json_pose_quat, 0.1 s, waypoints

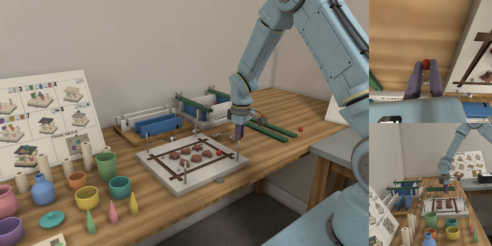R 535 -115 846, 0 0 -100, -27 96 0, 15. Camera -42 525 1251, 75 -53 -39, -58 -82 -1
{"arm": {"position": [0.535, -0.115, 0.846], "rotation": [0.000, 0.137, -0.991, 0.002], "gripper": 0.015}}

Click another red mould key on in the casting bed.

{"arm": {"position": [0.549, -0.086, 0.847], "rotation": [0.000, 0.077, -0.997, 0.001], "gripper": 0.000}}
